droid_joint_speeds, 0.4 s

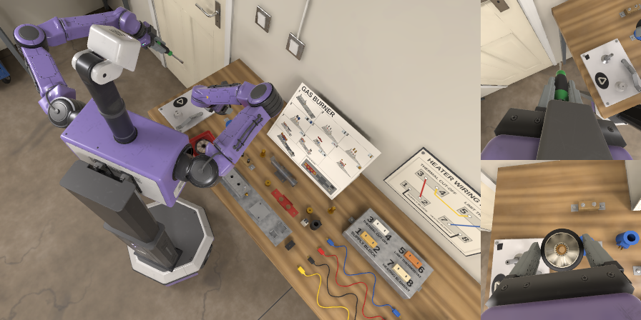R joints 114 21 49 115 40 79 99, 507 -106 100, 54 -19 -82, -32 -95 1, 82. L joints 120 58 53 98 102 51 131, 602 239 212, 40 -42 -82, -85 -50 -16, 25. Torso joints 818. Base. Camera -275 -451 1250, 44 13 -89, 40 -92 7

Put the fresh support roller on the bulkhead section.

[-0.22, -0.67, 0.23, -0.75, 0.29, 0.09, -0.17, 0.36, 0.00, 0.00, 0.00, 0.00, 0.00, 0.00, 0.01, 0.90, 0.002, 0.000, 0.000, 0.000]
